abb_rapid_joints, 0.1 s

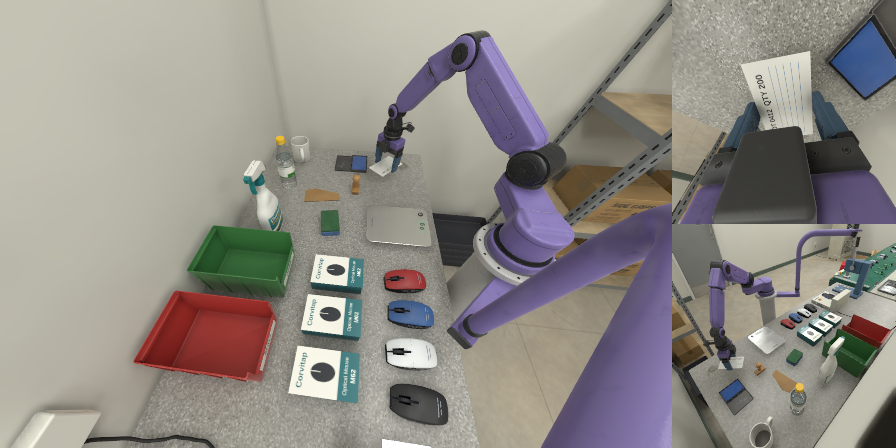R joints 48 -42 54 90 0 36 -100, 518 -152 72, 0 0 -100, 100 6 0, 76. Camera 39 493 640, 49 -39 -78, -62 -78 0
MoveAbsJ [48.4,-41.5,54.2,89.5,0.1,36.3,-100.3], vmax, fine, tool0;
g_MoveTo 76.2;

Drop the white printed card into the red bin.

MoveAbsJ [47.1,-43.6,48.8,94.0,0.1,37.2,-96.0], vmax, fine, tool0;
g_MoveTo 76.0;
